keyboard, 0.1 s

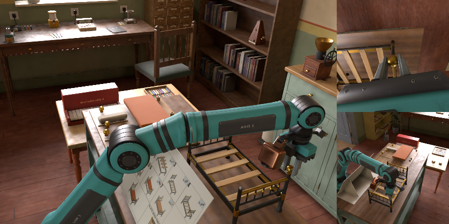R 435 695 856, 0 100 0, 54 0 -84, 26. Base. Camera 889, 2 49 87, 100 -3 0

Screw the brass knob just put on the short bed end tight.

> x26
